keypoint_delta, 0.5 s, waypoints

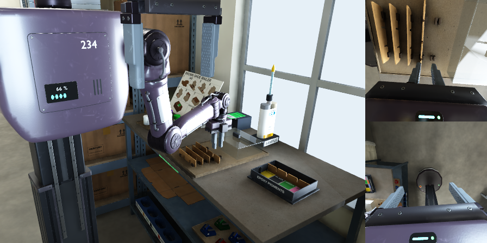R -8 67 370, 0 100 0, -76 0 -65, 110. L 163 525 1119, 0 100 0, 86 0 51, 24. Base. Camera 608, 1 35 94, 100 -1 0

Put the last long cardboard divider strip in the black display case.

R500500500500501500500500500 L470510520500500500500500500 B500500500
